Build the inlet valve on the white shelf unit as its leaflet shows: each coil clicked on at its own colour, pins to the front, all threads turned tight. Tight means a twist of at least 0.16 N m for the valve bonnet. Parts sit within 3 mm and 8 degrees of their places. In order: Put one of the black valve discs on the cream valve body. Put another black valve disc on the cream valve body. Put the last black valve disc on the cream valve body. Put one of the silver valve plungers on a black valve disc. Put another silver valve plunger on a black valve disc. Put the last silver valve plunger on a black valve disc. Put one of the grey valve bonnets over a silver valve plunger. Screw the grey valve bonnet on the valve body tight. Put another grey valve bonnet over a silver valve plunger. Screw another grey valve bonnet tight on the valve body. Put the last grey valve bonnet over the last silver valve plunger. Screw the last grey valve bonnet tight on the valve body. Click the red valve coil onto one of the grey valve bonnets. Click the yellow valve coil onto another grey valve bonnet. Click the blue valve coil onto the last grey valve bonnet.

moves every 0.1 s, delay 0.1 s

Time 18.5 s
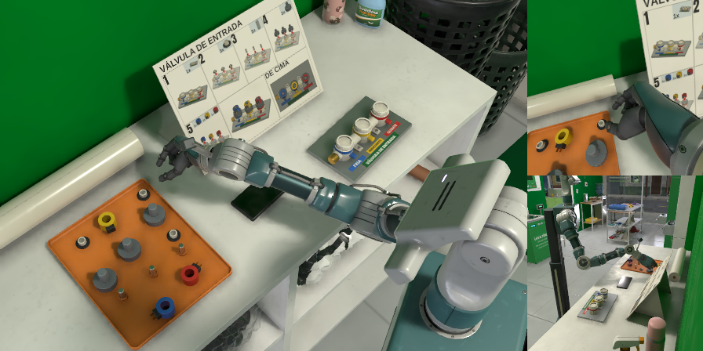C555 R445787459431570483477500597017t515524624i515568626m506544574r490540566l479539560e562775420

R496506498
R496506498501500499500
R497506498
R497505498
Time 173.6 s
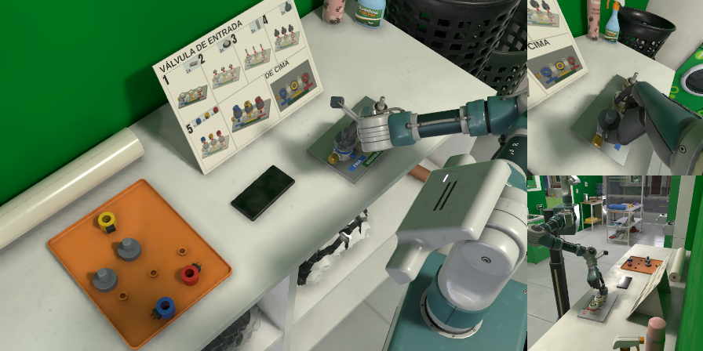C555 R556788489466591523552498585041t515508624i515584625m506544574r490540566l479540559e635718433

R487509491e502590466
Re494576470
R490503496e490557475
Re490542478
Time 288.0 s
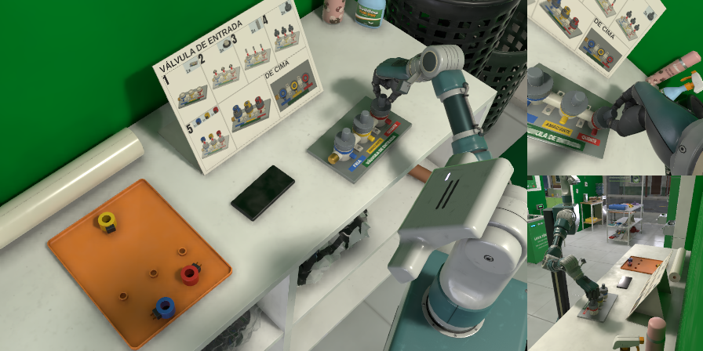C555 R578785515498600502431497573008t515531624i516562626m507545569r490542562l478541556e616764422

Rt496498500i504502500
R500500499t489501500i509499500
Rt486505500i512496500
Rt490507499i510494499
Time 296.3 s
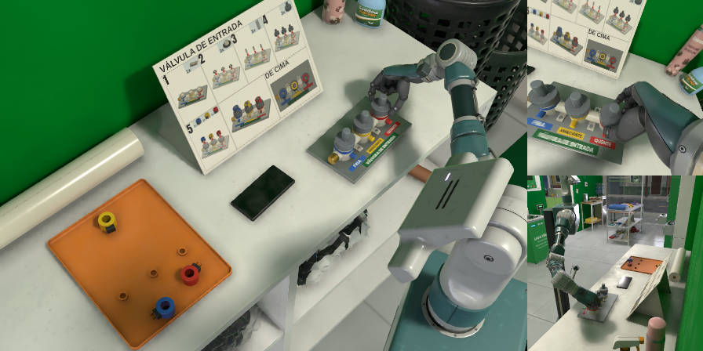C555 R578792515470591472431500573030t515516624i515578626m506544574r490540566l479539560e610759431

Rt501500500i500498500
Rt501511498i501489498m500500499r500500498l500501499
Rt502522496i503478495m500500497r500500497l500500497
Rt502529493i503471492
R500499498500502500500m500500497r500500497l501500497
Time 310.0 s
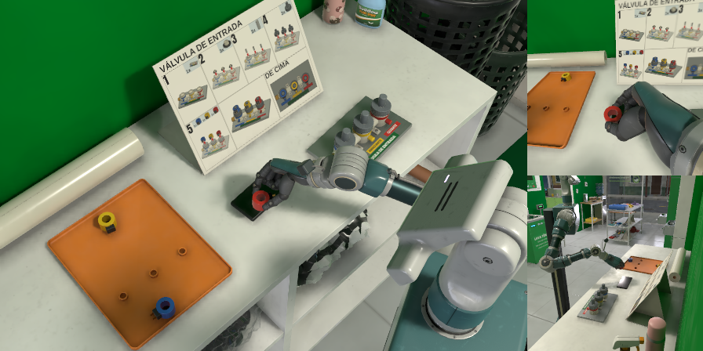C555 R507784443442576471455499589017t516525624i515568625m506545563r490543556l478542551e624770408

R542490538500518499500
R542491538500518499500
R542490538500519500500
R542490538500519500500
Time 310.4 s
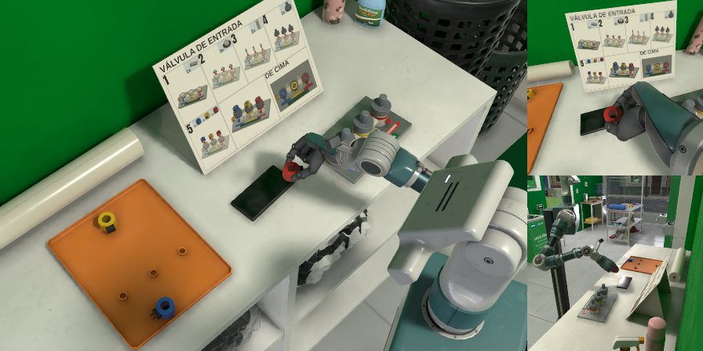C555 R524779460437576487479499598017t516525624i515568625m506545563r490543556l478542551e629769401

R542490538500518500500
R542490538500518500500e504498495
R542490538500518500500e503498498
R541490537500519499500e500499501
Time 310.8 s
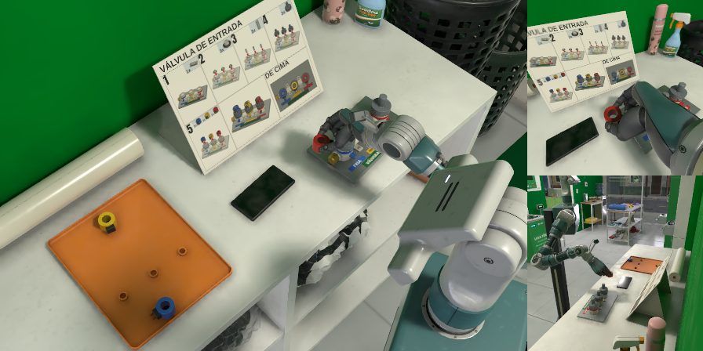C555 R542775476435576503505500600017t516525624i515568625m506545563r490543556l478542551e631768399

R541490537500519499500e498500504
R540489537500518500500e497499508
R540489538501518500500t503538483e497499510
R539489537501518500500e495498513
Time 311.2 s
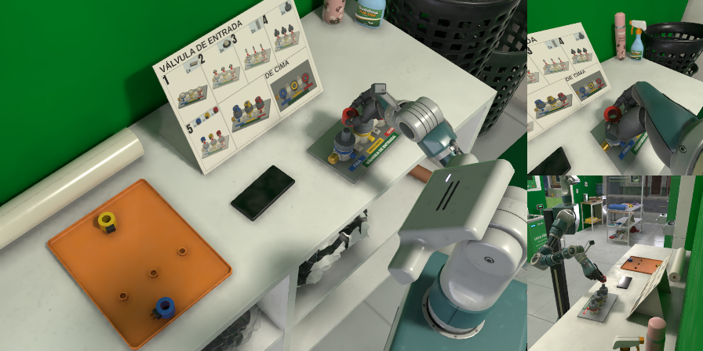C555 R559771493438576520530500595017t516525624i515568625m506545563r490543556l478542551e630768401

R537490534500517499500e495497514
R533491531500515500500e495496514
R528497526500513500500
R522507520500510499500
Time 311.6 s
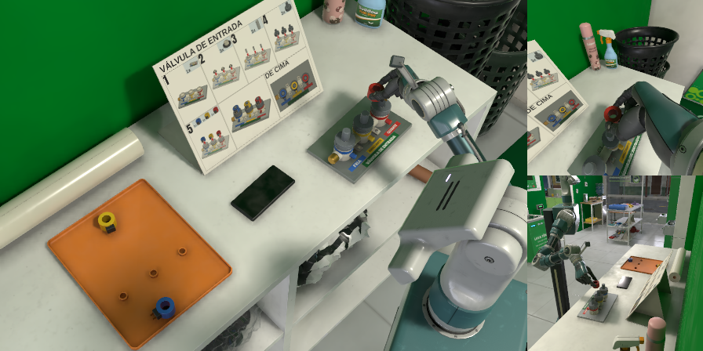C555 R574767508444576533551500586017t515525624i515569625m506545563r490543556l478542551e628767406

R514515513501507499500
R507518507501504500500
R503517502
R501512500500501500500
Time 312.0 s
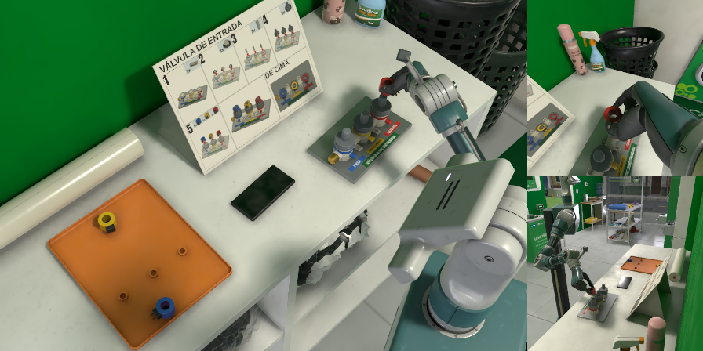C555 R579773513447576538558499581017t515525624i515569625m506545563r490543556l478542551e626769405

R500508499t502538484i507461482
hold
hold
hold
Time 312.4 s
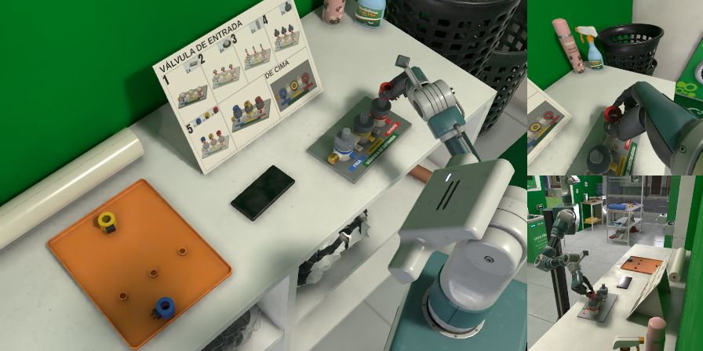C555 R580777513448576538559500581017t513525624i516569625m506545563r490543556l478542551e626770404

hold
hold
R498498499
Rt507537484
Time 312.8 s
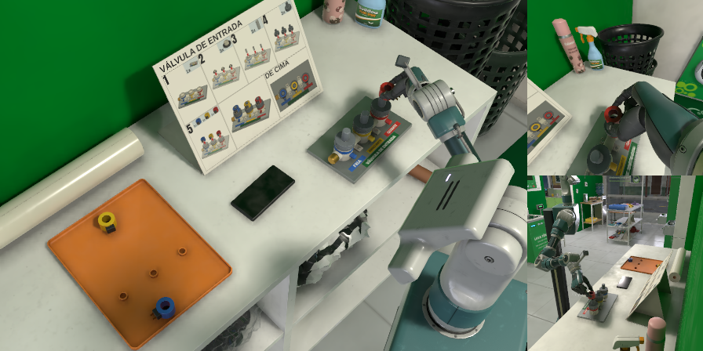C555 R580776513448576538559500581017t512525623i516569625m506545563r490543556l478542551e626770404

hold
hold
hold
Rt507538484
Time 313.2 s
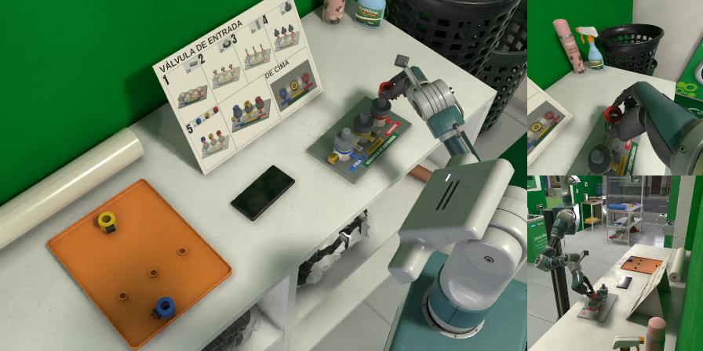C555 R579776513448576538559500581017t512525624i516569625m506545563r490543556l478542551e626770405

hold
hold
hold
R499500499
R498502500498499501500t507538484
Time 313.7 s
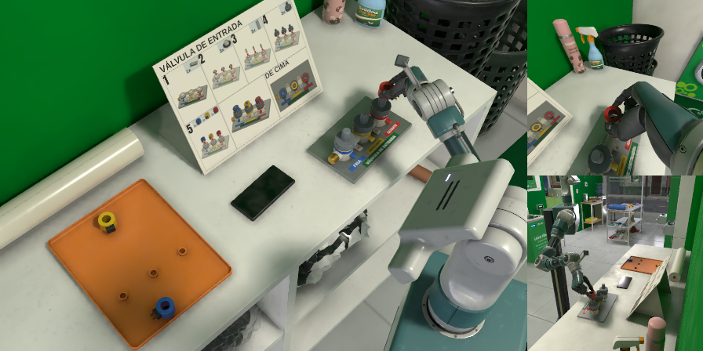C555 R579776513448576538559500581017t513525624i516569625m506545563r490543556l478542551e626770405

R497503501496499501500
R497504501e501495507
R499505500
R500506499
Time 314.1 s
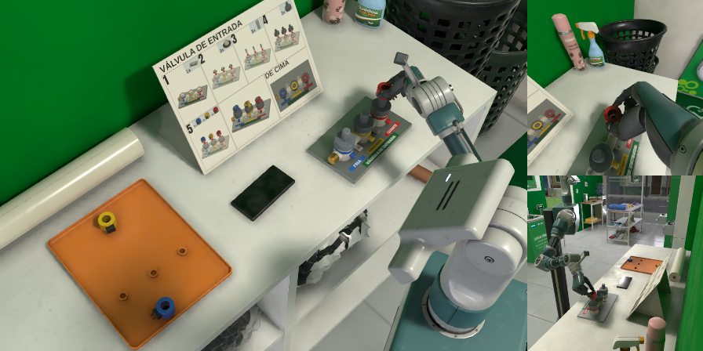C555 R578778514447577535558503581017t515525624i516569625m506545563r490543556l478542551e626769406

R500505499
R499506499
R499506499
R499507498499500500500
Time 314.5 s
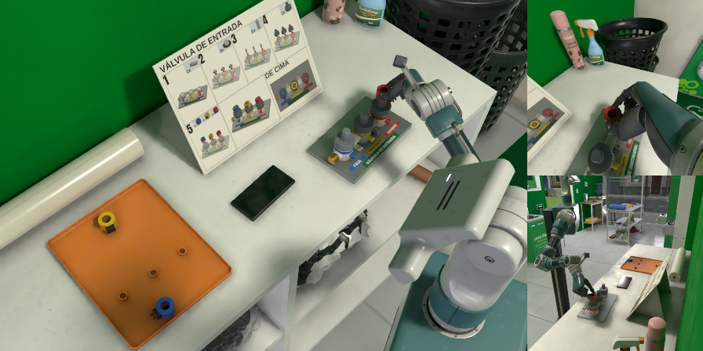C555 R578780514447577535558503582017t515525624i516569625m506545563r490543556l478542551e626769405

R499497499500500500500
hold
R499494499
hold
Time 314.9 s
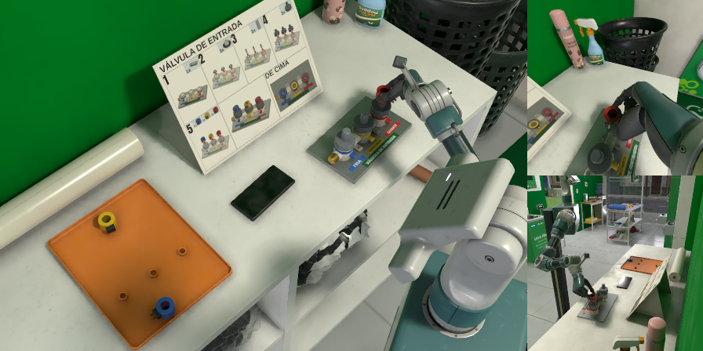C555 R579780514447577535558503581017t515525624i516569625m506545563r490543556l478542551e626769405

hold
hold
R499500498
R499502498499500501500t507538483i506462482
R499504498
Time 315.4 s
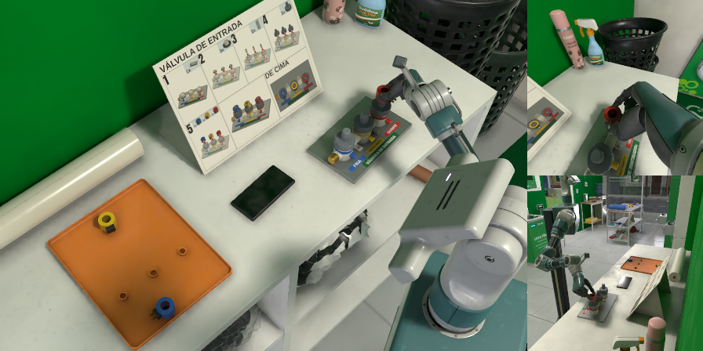C555 R579780514447577535558503581017t515525624i516569625m506545563r490543556l478542551e625769405

R499506498500500500500
R498507497
R498507497t503538484
R499498499500500500500
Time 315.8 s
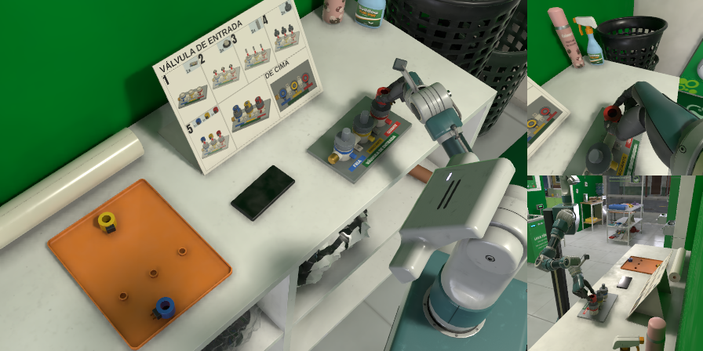C555 R579782514447577535558503581017t518525624i514569625m506545563r490543556l478542551e625770404

R498496498
R498496498
hold
Rt502537484
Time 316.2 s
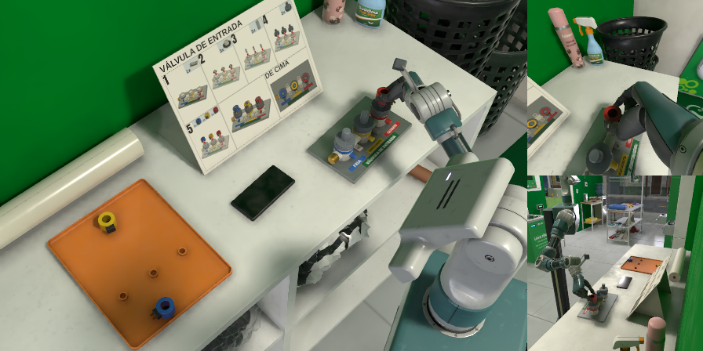C555 R579782514447577535558503581017t517525624i514569625m506545563r490543556l478542551e625770405

hold
R498500498
R497501498
R497502498
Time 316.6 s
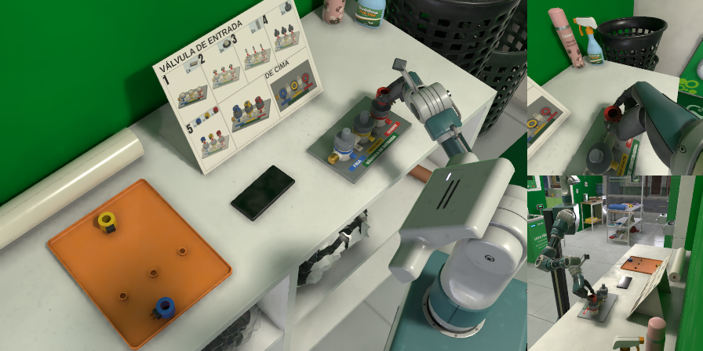C555 R579782514447577536558503581016t516526624i514569625m506545563r490543556l478542551e625770405

R497504498
R498506498
R498507498
R498507498
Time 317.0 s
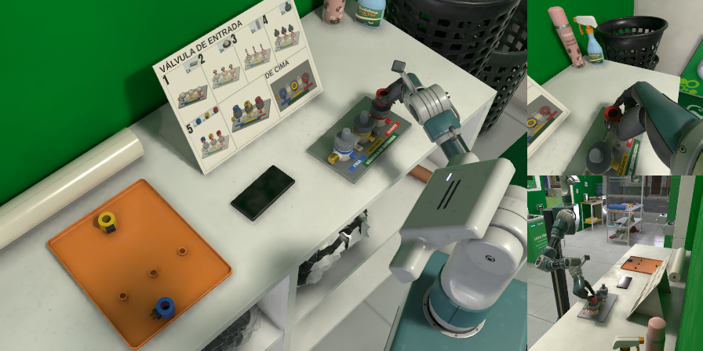C555 R578783514447577536558502581016t516526624i514569625m506545563r490543556l478542551e624771404

R498507498
R498507498
hold
hold
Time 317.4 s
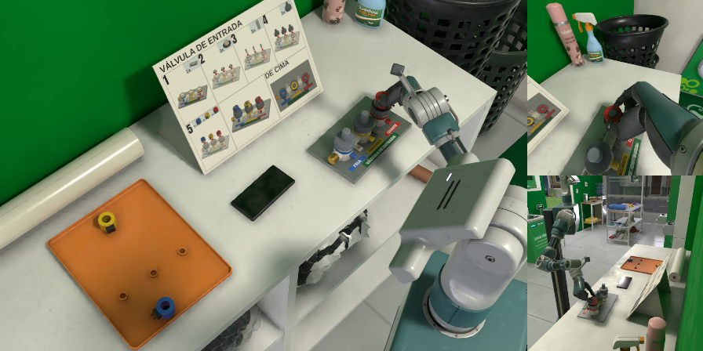C555 R578786514447577536558502581016t516526624i514569625m506545563r490543556l478542551e624772403

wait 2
R498502498t503537485i508460482
R498505498
R498507498
R498509498
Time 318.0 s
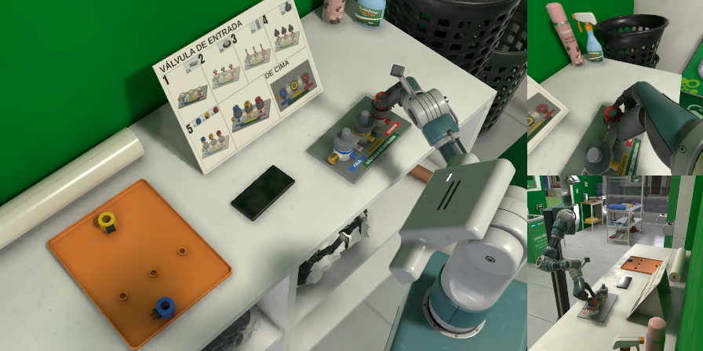C555 R578786514447577536558502581017t515526624i514569625m506545563r490543556l478542551e624772403

R498511498
R498513499
R498515499497500500500
R498517498497500500500t501537484
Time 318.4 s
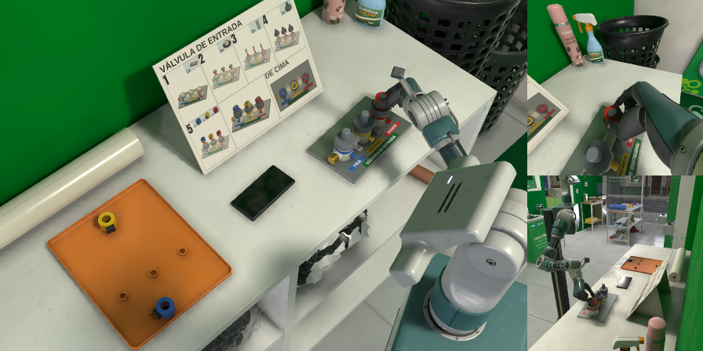C555 R578787514446576537558502582017t517526624i515569625m506545563r490543556l478542551e624772403

R497519499t503538483i507461482
R497521498
R498500500499500500500
R498499500498500500500
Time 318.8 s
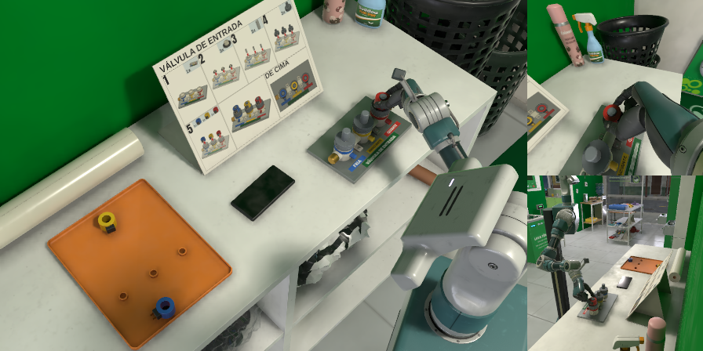C555 R579787514446576537558501582016t518526624i516569625m506545563r490543556l478542551e623772403

hold
hold
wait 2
R497500498498500500500
R497499498
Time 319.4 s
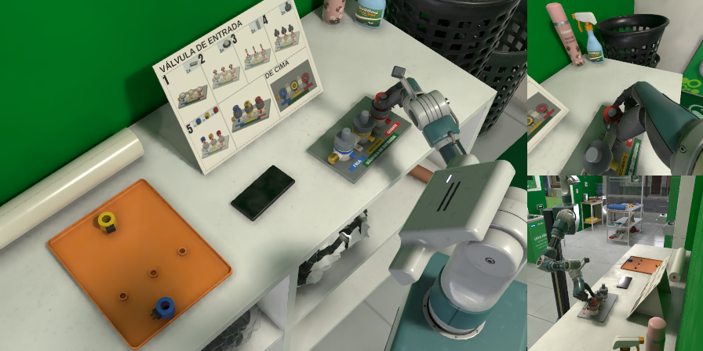C555 R579787514446576536558502582017t516525624i516569625m506545563r490543556l478542551e623772403

R497498498
hold
Rt505538484i506462483
hold
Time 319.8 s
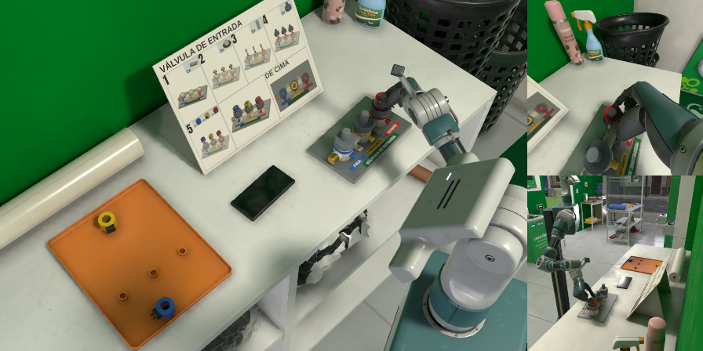C555 R578786514447577535558503581016t516526624i515569625m506545563r490543556l478542551e623772403

hold
R499499499500500500500
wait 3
Rt504524492i504475492
Rt501504499i501496499
Rt500499500i500501500
Rt499499500i499501500
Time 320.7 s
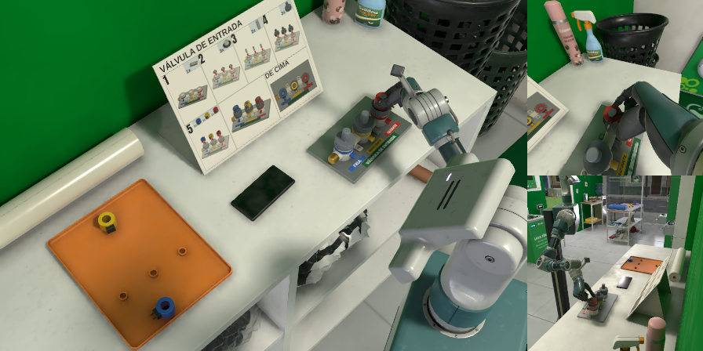C555 R579786514447577535558503581018t516524624i516571625m506545563r490543556l478542551e623772403

R499499499t500498500i500501500
Rt500498500i500501500
Rt500491500i500507500m500499503r500498502l500499502
Ri500509500m500499507r500499504l500499503
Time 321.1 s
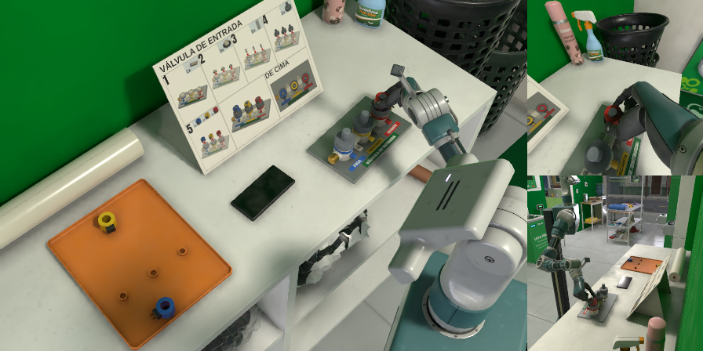C555 R578786514447577535558503581022t516522624i515574625m506545563r490543556l478542551e623772403

Rt500495500i500506500m500498507r500497505l501498506
Ri500501500m500500506r500499506l500499504
R499498499t500499500i500498500m500500505r500500504l500500502
R499492499r500501503l500500502
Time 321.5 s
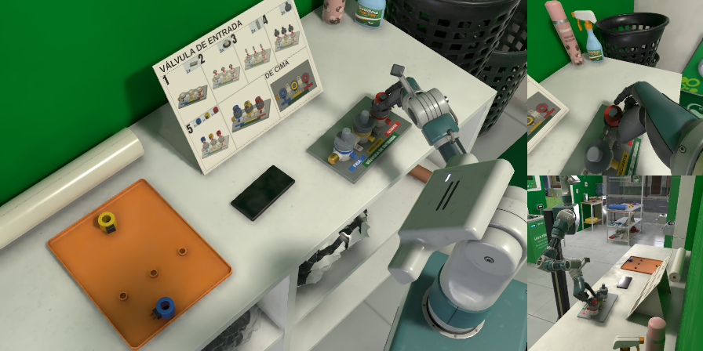C555 R578786514447577535558503581031t515515624i515580625m506543571r490540562l478540556e623772403

R497484498t500498500i500501500r500500502
R496476497r500500502
R488474493500499500500l501500501
R473480485r500500501l501500501
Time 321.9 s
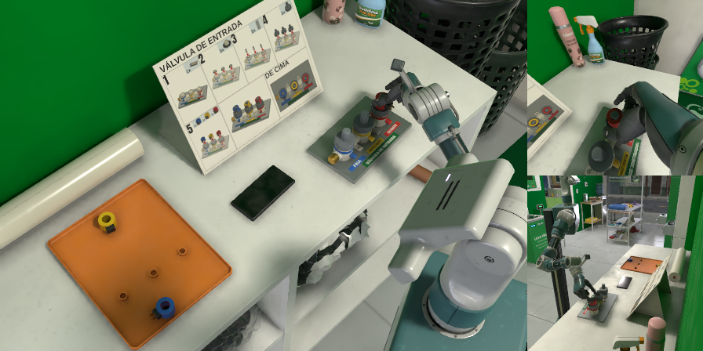C555 R577779513447577535558503581033t515514624i515580625m506543574r490541565l478540558e624771406

R459491478500499501500e491505504
R451500474501499501500l500499501e487508501
R449504473501498501500
R449505472
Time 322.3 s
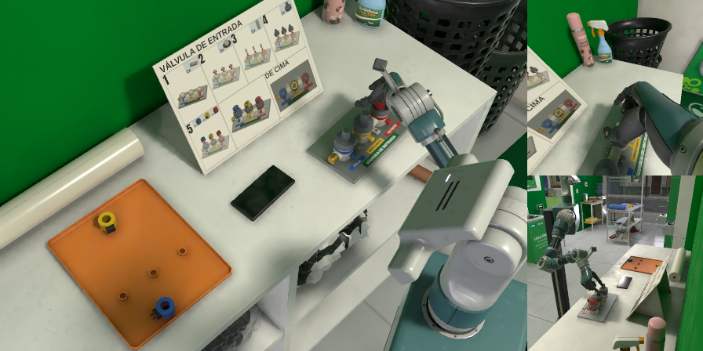C555 R560776505445576535557503582034t515513624i515581625m506543574r490541566l479539559e618774406

R449506472500498501500
R449506472e477511502
R449505472501498501500e476510503
R449505472501498501500e474510502
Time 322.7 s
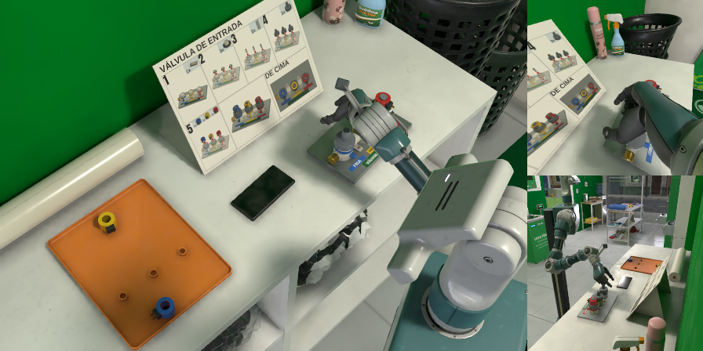C555 R539778493444575535555503583034t515513624i515581625m506543574r490541566l479539559e608779407

R449506472e470510501
R449506472500498501500e468509500
R449505472501498501500e467509499
R450505472501498501500e465509498
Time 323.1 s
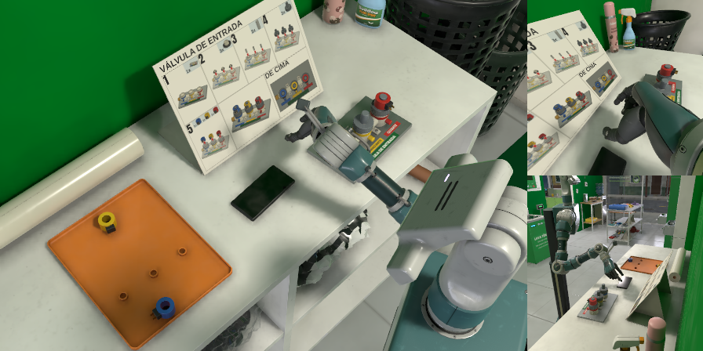C555 R518781482442574534553503585034t515513624i515581625m506543574r490541566l479539559e595783406

R450505472e463508496
R450505472500498501500e463506495
R450505472501498501500e463505493
R450505472501498501500e462504492
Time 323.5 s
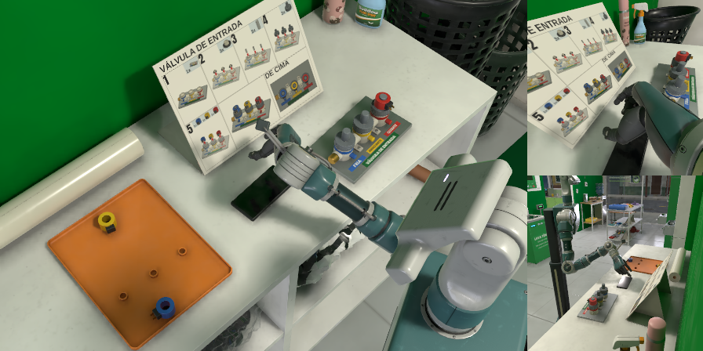C555 R497783471441573533551502586034t515513624i515581625m506543574r490541566l479539559e579786404

R449505472e461502491
R450505472500499502500e461500490
R450505472501498502500
R450505471e464495493
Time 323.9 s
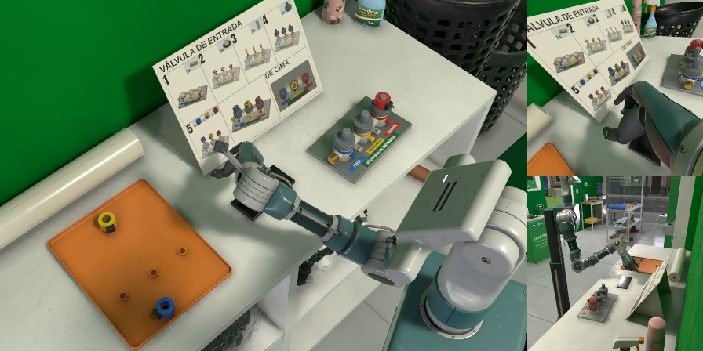C555 R475785459439572533550502587034t515513624i515581625m506543574r490541566l479539559e563786399

R449505471501498501500e465490502
R450505472e466486509
R451505473500498501500e465484509
R452505473500498501500e465480511
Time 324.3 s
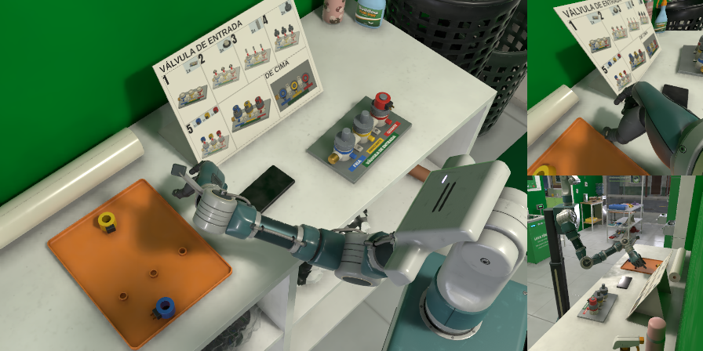C555 R454788448438571533548501588034t515513624i515581625m506543574r490541566l479539559e548781401

R454505473500498501500e465479508
R459504477e466482499
R464503479500499501500e468486489
R468502481
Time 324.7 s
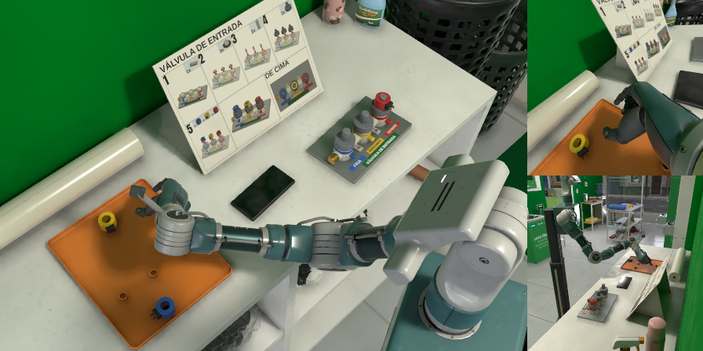C555 R436790438436570532547502588034t515513624i515581625m506543574r490541566l479539559e534774400

R473502484500499501500
R479502487
R484501489500499500500
R489500492
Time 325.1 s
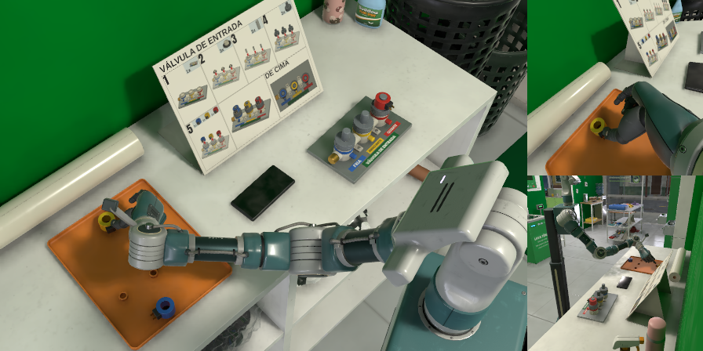C555 R425791432435569532546502589034t515513624i515581625m506543574r490541566l479539559e526770395

R493500495
hold
R500499498
hold
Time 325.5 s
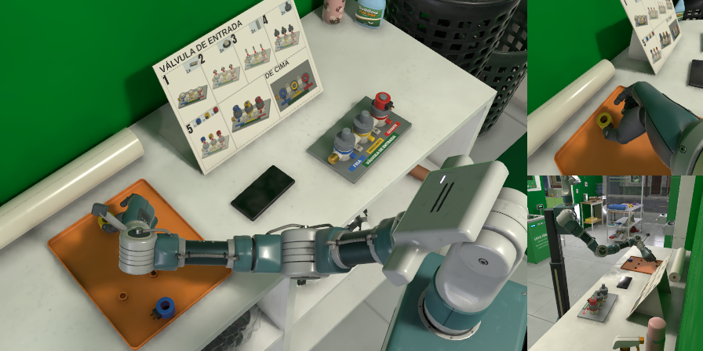C555 R422791431435569532545502589034t515513624i515581625m506543574r490541566l479539559e524769394

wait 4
R502499499
hold
hold
hold
